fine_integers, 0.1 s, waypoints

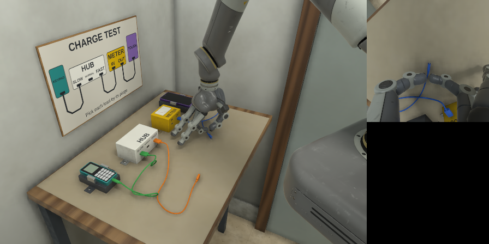R 612 -14 22, 0 -3 -100, 8 100 -3, 4, tips 0 -15 158, 30 125 157, 0 12 160, -30 123 159. Base. Camera -57 481 591, 73 -42 -54, -51 -86 0
61209,-1432,2241,-1253,-31355,520,381,0,-1506,15787,3034,12463,15652,0,1206,15968,-3034,12308,15854,0,0,0

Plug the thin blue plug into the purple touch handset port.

61108,-1604,2041,-1328,-31341,120,427,0,-1512,15764,3034,12468,15646,0,1234,15985,-3034,12483,15694,62,2,0
